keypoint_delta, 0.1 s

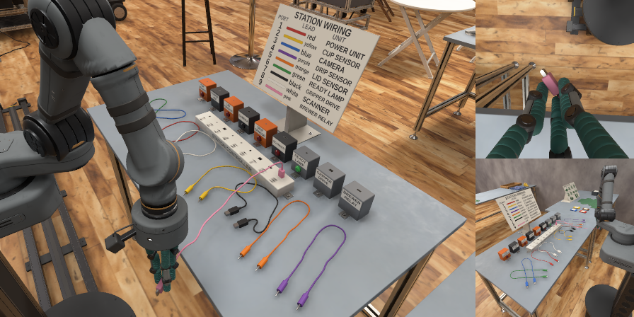R -150 639 396, -6 99 -11, -98 -4 20, 17. Base. Camera 694, 0 62 78, 100 0 0

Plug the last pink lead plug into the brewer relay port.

R505499500475500507509500501 B500500500
